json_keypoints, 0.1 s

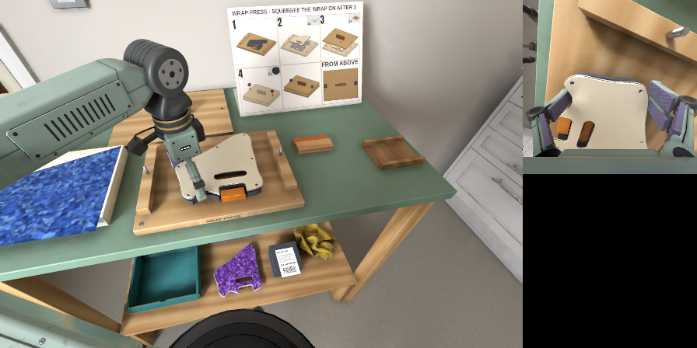R 624 66 36, 0 0 -100, 93 35 1, 113. Base. Head -11 46. Camera 235 -16 431, 68 -14 -72, -20 -98 0
{"arm": {"points": [623.2, 65.9, 155.9, 561.7, 42.6, 35.6, 685.8, 89.7, 36.3]}, "base": [0.0, 0.0, 0.000], "head": [-0.197, 0.804]}

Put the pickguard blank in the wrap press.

{"arm": {"points": [623.4, 66.8, 153.2, 569.4, 45.9, 33.2, 678.1, 86.3, 33.3]}}
